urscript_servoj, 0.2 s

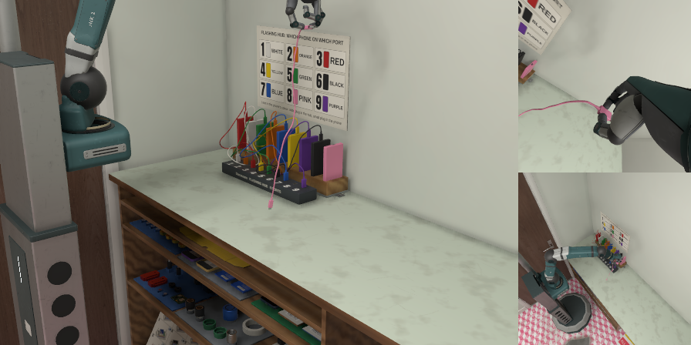R joints 33 10 85 44 -20, 547 -309 555, -3 -22 -97, 96 -29 3, 4, tips 17 33 106, 18 60 108, 7 45 63. Torso joints 741. Base. Camera -550 -1573 732, 56 76 -32, 80 -60 -1
servoj([0.5704, 0.1736, 1.4888, 0.7683, -0.3467])
rq_move(243)
set_thumb([0.017, 0.033, 0.106])
set_index([0.018, 0.060, 0.108])
set_middle([0.007, 0.045, 0.063])
set_torso([0.741])
set_base([0.000, 0.000, 0.0000])

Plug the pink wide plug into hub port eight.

rq_move(255)
set_thumb([0.017, 0.042, 0.102])
set_index([0.020, 0.049, 0.101])
set_base([0.000, 0.000, -0.0002])
